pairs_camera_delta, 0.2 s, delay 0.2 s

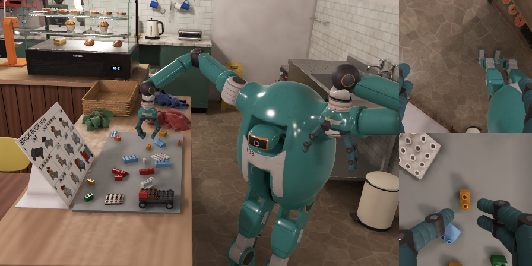R -248 12 1794, -5 92 38, -99 -8 8, 27, tips 0 -23 145, 12 22 147, -12 22 146. L 376 67 1083, -5 92 39, -72 -31 62, 126, tips 0 75 145, 12 -74 147, -12 -74 147. Base. Camera 807, 5 -92 -39

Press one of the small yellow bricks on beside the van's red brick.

R: position x=-1 y=+23 z=+9 rotation rx=+0.1 ry=+0.4 rz=+0.3 grip=+1 thumb thumb_x=+0 thumb_y=+0 thumb_z=+0 index index_x=+0 index_y=+0 index_z=+0 middle middle_x=+0 middle_y=-1 middle_z=+0 | L: position x=+0 y=+0 z=+0
